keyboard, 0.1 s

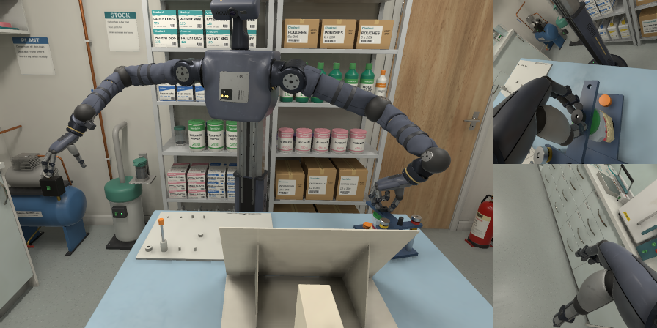R -676 430 1024, 0 100 0, -70 0 -71, 96, tips 15 -12 123, 21 106 124, 4 106 125, -13 107 122, -28 104 102. L 461 480 846, 0 100 0, 77 0 -64, 19, tips 15 -30 124, 24 -63 125, 7 -65 126, -10 -43 56, -22 -42 51. Base. Camera 615, 0 37 93, 100 -1 0

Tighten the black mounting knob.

L> s1 q3 z5 thumb 0 1 0 index 0 -2 0 middle 0 -2 0
